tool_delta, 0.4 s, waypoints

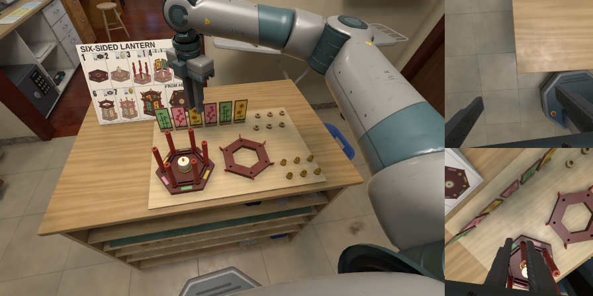R -83 391 489, 1 100 0, 77 -1 -64, 24. L -515 349 158, 0 100 0, 97 0 25, 128. Base. Head -14 50. Camera 577, 0 77 64, 100 0 0

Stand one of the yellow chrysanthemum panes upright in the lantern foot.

R544438524501500563500 L500500500 B500500500
